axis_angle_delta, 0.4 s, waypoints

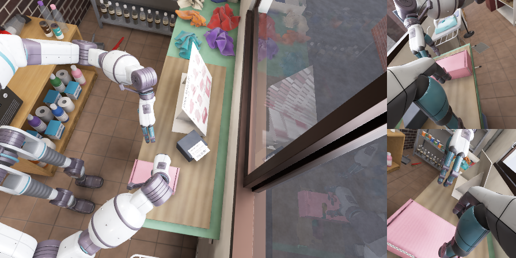R 648 55 958, 2 4 -100, 0 100 4, 60, tips 22 4 154, 22 115 155, 8 55 93. L 536 248 973, 0 0 -100, -38 92 0, 119, tips 22 14 152, 30 -127 154, 6 -130 155. Base. Camera 730 -200 1949, 3 44 -90, 98 16 11

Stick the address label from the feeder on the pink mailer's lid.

right position: 3.5 1.1 -0.1; rotation: 0.92 -0.33 -0.20 8.7; gripper: 3.8; thumb: 0.0 1.7 0.0; index: 0.0 -1.5 0.0; middle: 0.0 0.0 0.0
left position: 0.0 -0.1 0.0; rotation: -0.01 -0.03 1.00 0.5; thumb: 0.0 0.0 0.0; index: 0.0 -0.3 -0.1; middle: 0.0 0.0 0.0
base: 0.0 0.0 0.0
